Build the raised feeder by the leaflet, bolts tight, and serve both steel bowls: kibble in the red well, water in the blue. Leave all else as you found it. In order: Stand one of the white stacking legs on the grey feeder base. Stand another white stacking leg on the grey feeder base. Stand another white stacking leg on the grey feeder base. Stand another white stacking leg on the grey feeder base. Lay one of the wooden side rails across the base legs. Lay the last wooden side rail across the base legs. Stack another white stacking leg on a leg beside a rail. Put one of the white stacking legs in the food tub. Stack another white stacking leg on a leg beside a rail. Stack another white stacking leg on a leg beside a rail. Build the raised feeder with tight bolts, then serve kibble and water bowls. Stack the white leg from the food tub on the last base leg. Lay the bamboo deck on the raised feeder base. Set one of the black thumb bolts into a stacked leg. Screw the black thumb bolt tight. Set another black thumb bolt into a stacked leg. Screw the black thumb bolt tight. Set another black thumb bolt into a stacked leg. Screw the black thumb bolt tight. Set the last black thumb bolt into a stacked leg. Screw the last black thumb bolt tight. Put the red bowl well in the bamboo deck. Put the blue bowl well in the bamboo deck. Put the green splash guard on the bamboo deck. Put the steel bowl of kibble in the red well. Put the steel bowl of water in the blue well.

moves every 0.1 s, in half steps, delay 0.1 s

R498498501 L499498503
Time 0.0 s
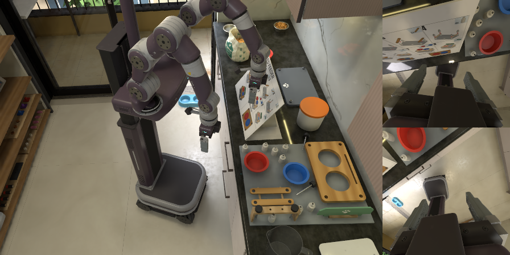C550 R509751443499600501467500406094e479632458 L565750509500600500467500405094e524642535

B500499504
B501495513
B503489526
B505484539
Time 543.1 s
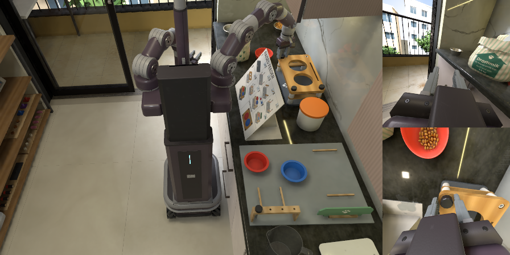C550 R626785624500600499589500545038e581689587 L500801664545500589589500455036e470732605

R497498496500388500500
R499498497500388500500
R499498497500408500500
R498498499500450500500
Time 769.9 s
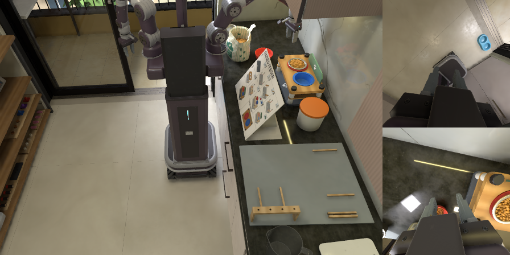C550 R643776658509599506540502409050e581684637 L388801666500600500575500567036e407679647

R438498599502486501500
R437500596502486501500
R439500595502486501500
R438498597502486501500
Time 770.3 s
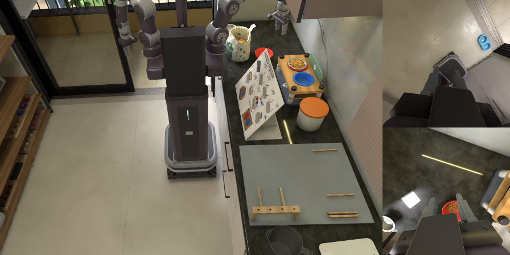C550 R631776679509599506549501413050e574682647 L388801666500600500575500567036e407679647

R438498597502486501500
R438498597502486501500
R437500596502486501500
R437500596500486500500
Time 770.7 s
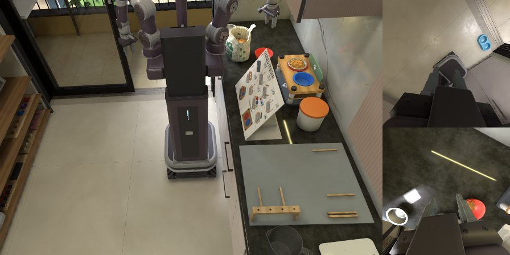C550 R618775699509599507558501418050e568681656 L388801666500600500575500567036e407679647

R437500594501486498500
R436502593503488499500
R428510587502488501500
R421518578502488501500
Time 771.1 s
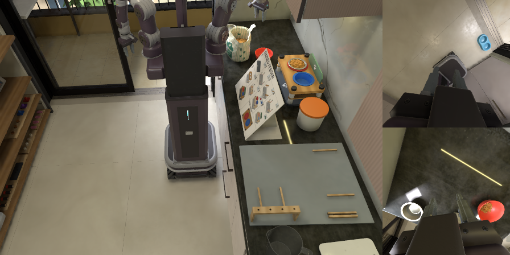C550 R604776719509599508565500424050e563684666 L388801666500600500575500567036e407679647

R413528563502488501500
R406536548502488501500
R402544538502488501500
R400548532502488501500
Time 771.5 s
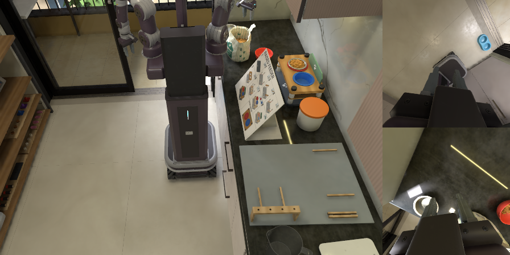C550 R585783732508599508572500430050e555687674 L388801666500600500575500567036e407679647

R400548528502488501500
R403546527502488501500
R421538522500490500500
R444528515
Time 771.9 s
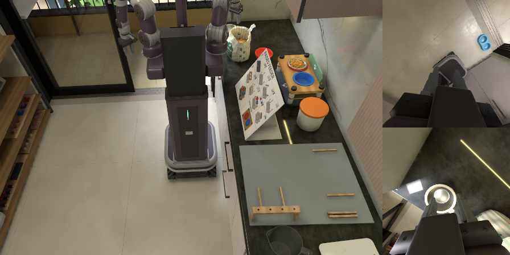C550 R565792738508599509577500436050e546690680 L387801666500600500575500567036e407679647

R470516508501496503500
hold
hold
hold
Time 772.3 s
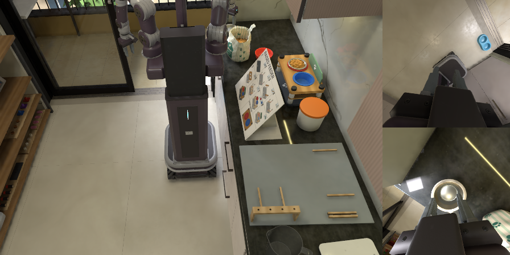C550 R560795739507599509579500438050e543692683 L387801666500600500575500567036e407679647

hold
hold
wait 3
R500512491
R500526487
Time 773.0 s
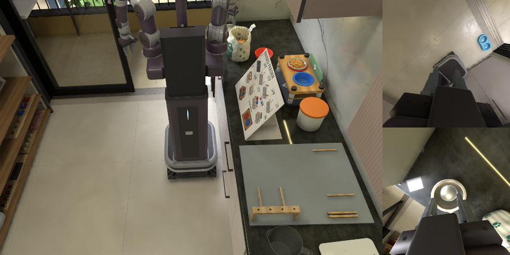C550 R560795739507599509579500438050e543692683 L387801666500600500575500567036e407679647

R502538487
R502540492
R502538496
R501530498500500500524
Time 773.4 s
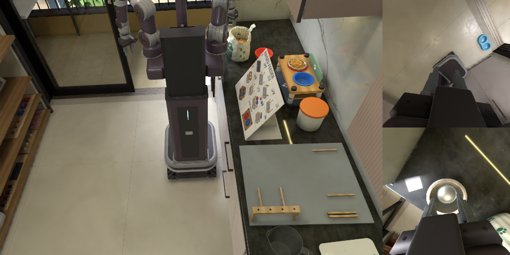C550 R560803737507599509579500438050e544696685 L387801666500600500575500567036e407679647

R501516498
R501504498
R501504498
hold
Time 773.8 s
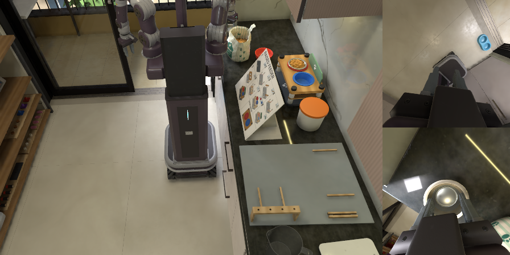C550 R560807737507599509579500438063e544698686 L387801666500600500575500567036e407679647

hold
hold
hold
hold
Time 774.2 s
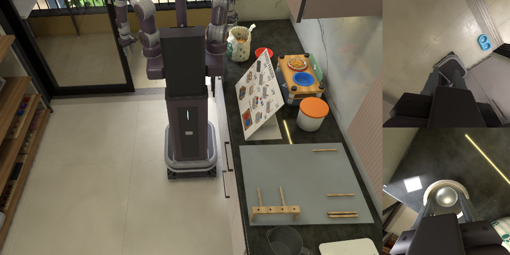C550 R560807737508599509579500438064e544698686 L387801666500600500575500567036e407679647

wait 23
R501500498
R501480498
R504454495502502501500
R517438488503508499500
R534440476500514500500
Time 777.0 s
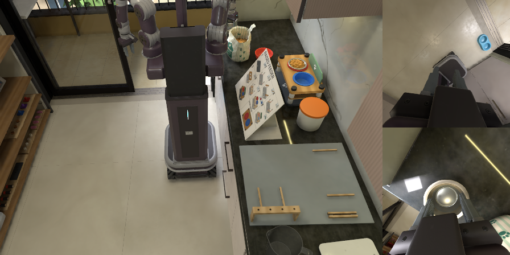C550 R560803737507599509578500438064e544695684 L388801667500600500575500567036e407679647

R554450466500524500500
R568460459500530500500
R574464456500534500500
R577464455500534500500
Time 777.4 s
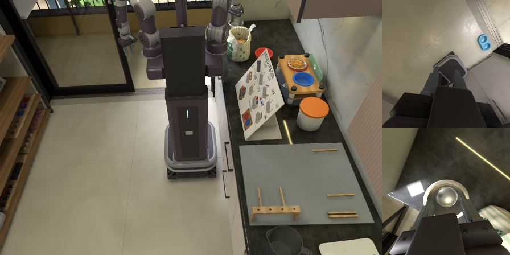C550 R571792731509599509568500426064e548688677 L387801666500600500575500567036e407679647

R577464455498536499500
R578464453498536499500
R578464453500534500500
R576464452500534500500
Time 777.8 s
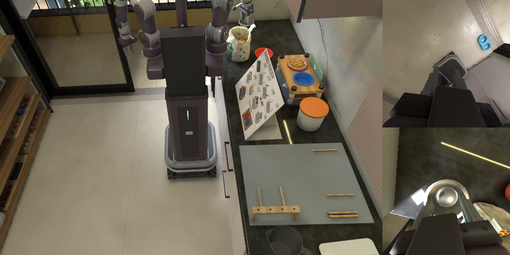C550 R587785722510599506547500412064e554685671 L388801666500600500575500567036e407679647

R573464448500536500500
R570468442498534499500
R559472433498526499500
R545476424498518499500
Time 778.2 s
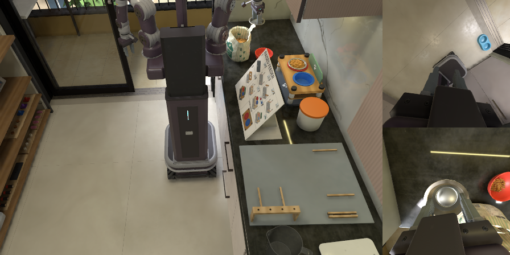C550 R602778712511599503524501403064e560682665 L388801666500600500575500567036e407679647

R532482413500510500500
R524486407500508500500
R516490406498508499500
R514490405498508499500
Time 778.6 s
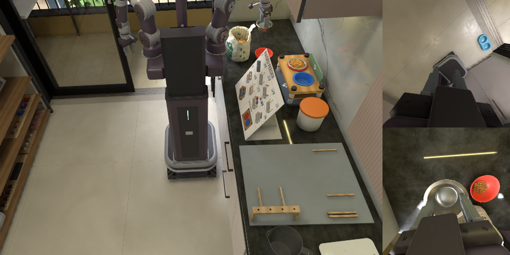C550 R610775695511599503514501401064e562678655 L388801666500600500575500567036e407679647

R514490405498508499500
R514490405498508499500
R510490405498510499500
R505490405498510499500
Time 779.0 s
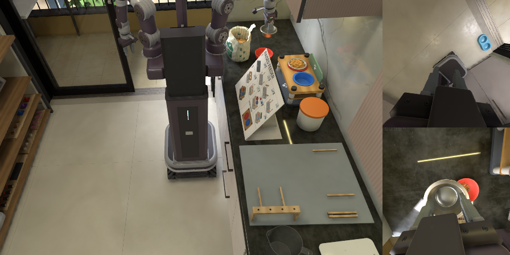C550 R614773676511599502508501400064e560674645 L388801666500600500575500567036e407679647

R501490405498510499500
R499488404497510501500
R494488404499510502500
R492488405500512500500
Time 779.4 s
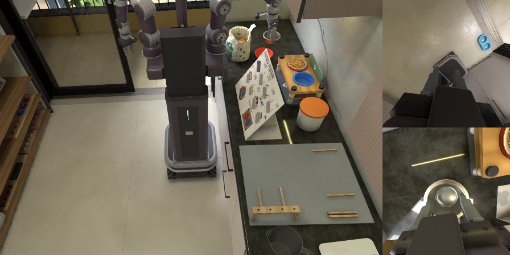C550 R615771656512599501501501400064e557670636 L388801666500600500575500567036e407679647

R492488405498514499500
R492488405497514501500
R491488407497514501500
R492488405497516501500
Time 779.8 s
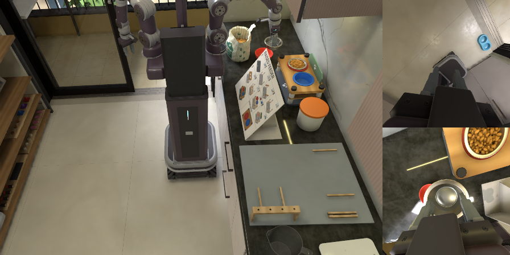C550 R613769636511599501492502400064e553668628 L388801666500600500575500567036e407679647

R494488404497516501500
R501490405497514501500
R512496408498512499500
R527502411498510499500
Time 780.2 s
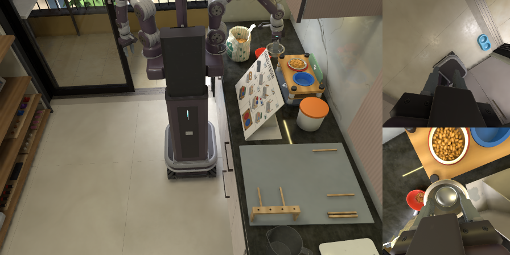C550 R613767617511599499481501402064e551667622 L388801666500600500575500567036e407679647

R543506419
R556510425
R562514430497498501500
R563516433498496499500
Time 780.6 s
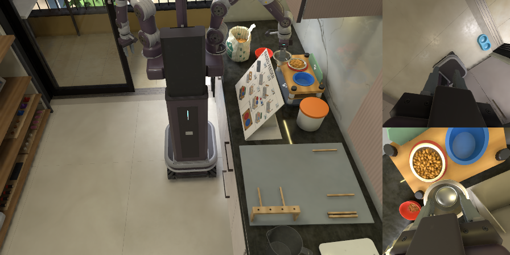C550 R621768600511599499477502403064e560671616 L388801666500600500575500567036e407679647

R565516433498494499500
R565516433498494499500
R565514433496494498500
R562514434497494496500
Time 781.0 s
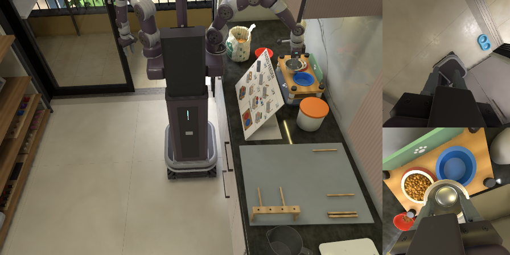C550 R635772586510599499481501402064e573679607 L388801666500600500575500567036e407679647

R552512447499494497500
R536508462499494497500
R518502480
hold
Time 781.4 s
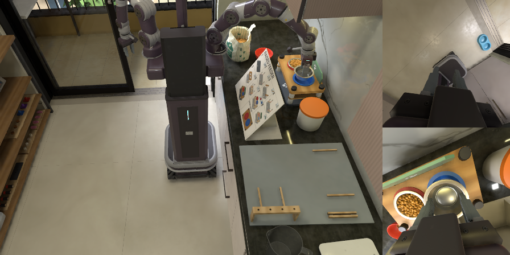C550 R646775575511599500485501401064e582688601 L388801666500600500575500567036e407679647

hold
hold
R499498502
hold
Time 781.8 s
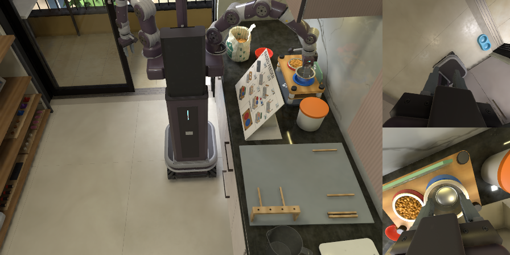C550 R647775574512599499485501401064e582689600 L388801666500600500575500567036e407679647

R499498502
R498496504
hold
hold
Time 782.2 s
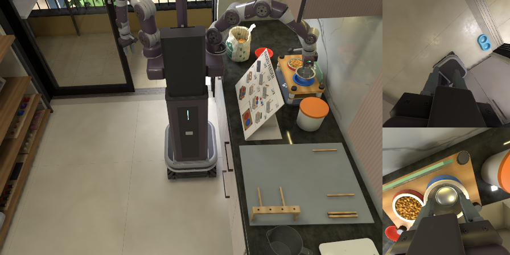C550 R647775574512599499485501401064e582689600 L388801666500600500575500567036e407679647

hold
hold
hold
hold
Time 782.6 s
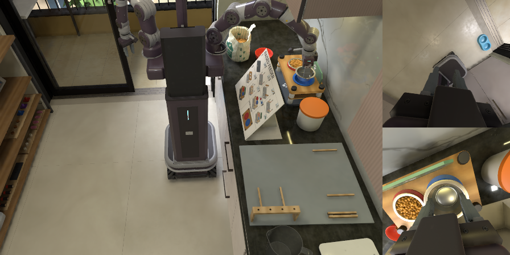C550 R647775574512599499485501401064e582689600 L388801666500600500575500567036e407679647

hold
hold
hold
hold
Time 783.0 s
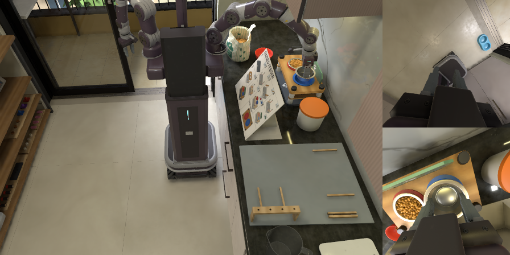C550 R647775574512599499485501401064e582689600 L388801666500600500575500567036e407679647

hold
hold
hold
hold
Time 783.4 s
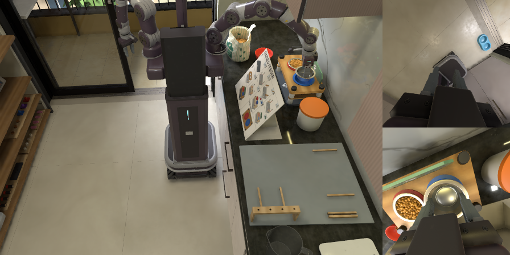C550 R647775574512599499485501401064e582689600 L388801666500600500575500567036e407679647

hold
hold
hold
hold
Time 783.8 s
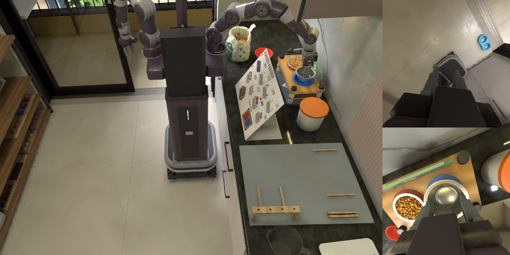C550 R647775574512599499485501401064e582689600 L388801666500600500575500567036e407679647

hold
hold
hold
hold
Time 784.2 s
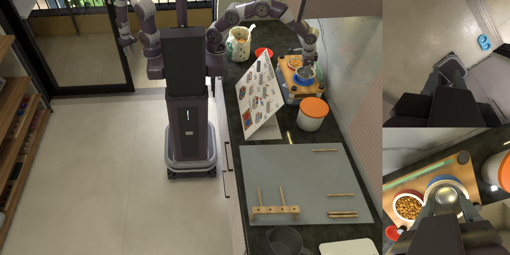C550 R647775574512599499485501401064e582689600 L388801666500600500575500567036e407679647

hold
hold
hold
hold
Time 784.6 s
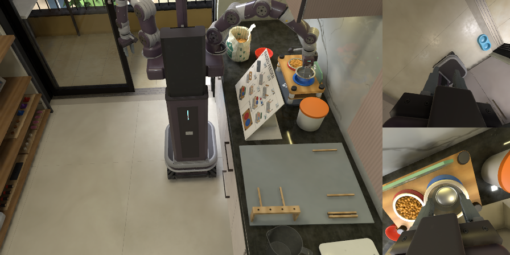C550 R647775574512599499485501401064e582689600 L388801666500600500575500567036e407679647

hold
R500512504
R502524505
R502528505
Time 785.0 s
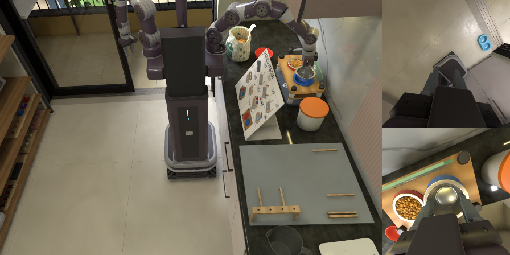C550 R647776574512599499485501401064e582689600 L388801666500600500575500567036e407679647

R501522503498500499500
R499520502
R496520503
R496520503
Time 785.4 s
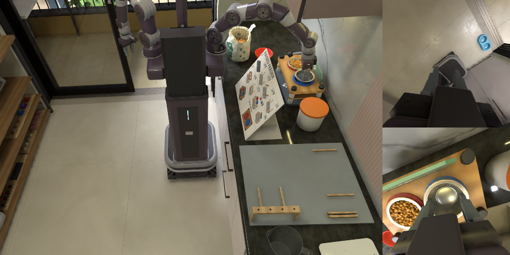C550 R647782575512599498485500401064e584692600 L388801666500600500575500567036e407679647

R497518501
R499510502
R499502502
hold
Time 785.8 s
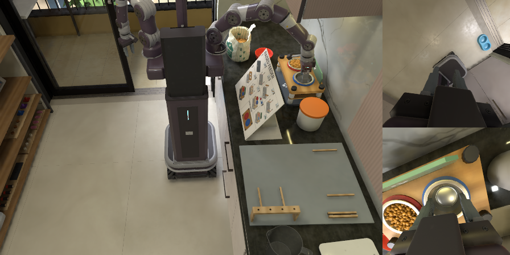C550 R647785575512599498485500401064e585693600 L388801666500600500575500567036e407679647

hold
hold
hold
hold
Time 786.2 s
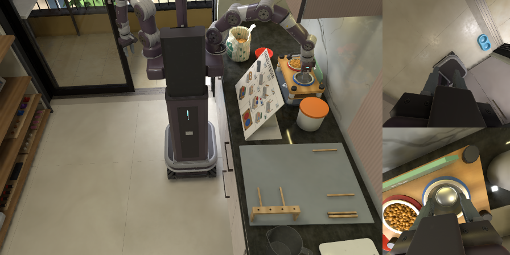C550 R647785575512599498485500401064e585693600 L388801666500600500575500567036e407679647

hold
hold
hold
hold
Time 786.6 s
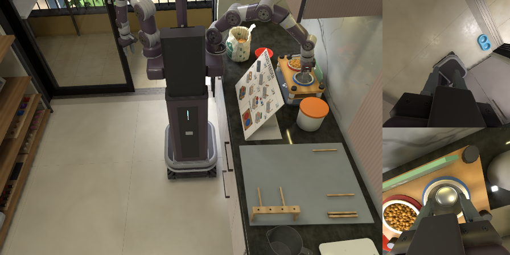C550 R647785575512599498485500401064e585693600 L388801666500600500575500567036e407679647

hold
hold
hold
hold
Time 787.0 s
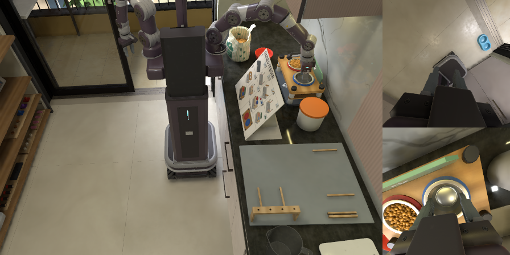C550 R647785575512599498485500401064e585693600 L388801666500600500575500567036e407679647

hold
hold
hold
hold
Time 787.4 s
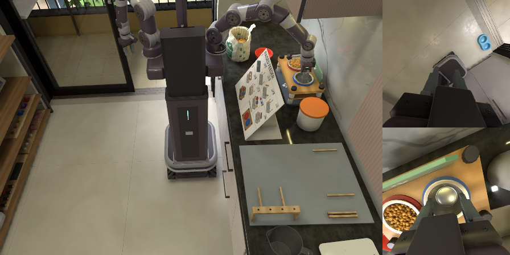C550 R647785575512599498485500401064e585693600 L388801666500600500575500567036e407679647

hold
hold
hold
hold
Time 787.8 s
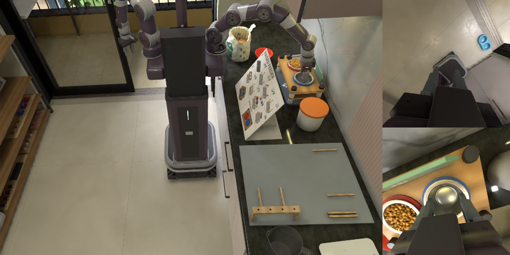C550 R647785575512599498485500401064e585693600 L388801666500600500575500567036e407679647

hold
hold
hold
hold
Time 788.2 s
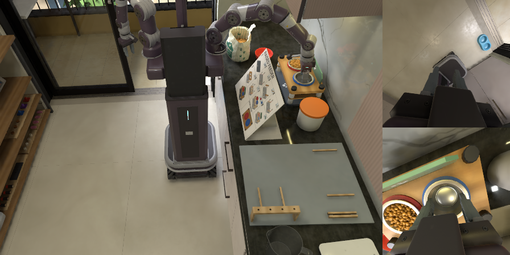C550 R647785575512599498485500401064e585693600 L388801666500600500575500567036e407679647

hold
hold
hold
R499502502500500500490
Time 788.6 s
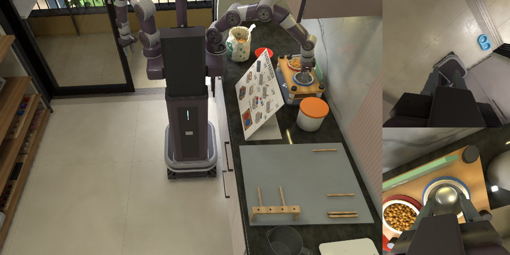C550 R647785575512599498485500401064e585693600 L388801666500600500575500567036e407679647

R499502502500500500490
R497502501502500501493
R497498501500500500496
R499494502
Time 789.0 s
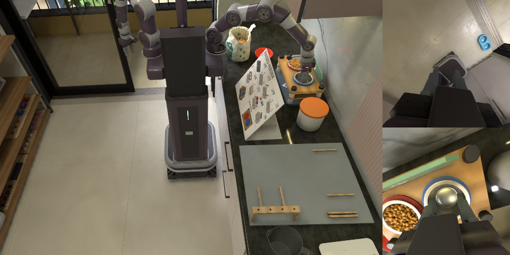C550 R647786575511599499485500401049e585694600 L388801666500600500575500567036e407679647

R496474503
R491450505
R480440524500496500500
R469442552502492501500
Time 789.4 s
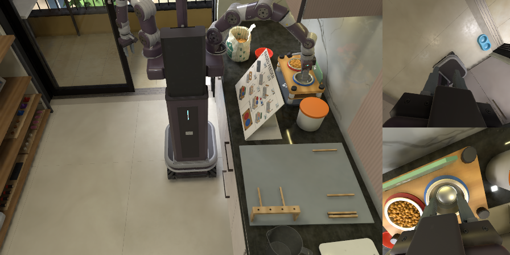C550 R647781575512599498485500401050e583691600 L388801666500600500575500567036e407679647

R460460579500486500500
R454480598500482500500
R449490607502478501500
R449490608502476501500
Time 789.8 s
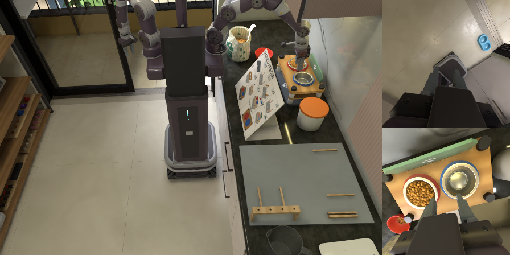C550 R639773589513599499494500400050e575680609 L388801666500600500575500567036e407679647

R449486608501474503500
R449484608501474503500
R451480607502472501500
R450476605502470501500
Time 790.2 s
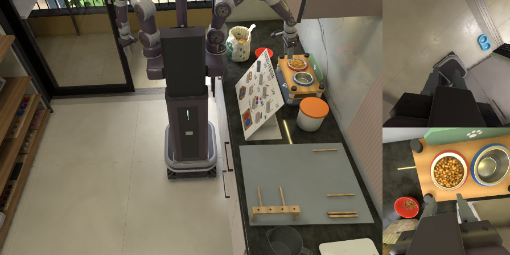C550 R628770612512599501512499401050e565673619 L388801666500600500575500567036e407679647

R450474605502468501500
R452474601504468502500
R461478583504472502500
R473484558501480503500
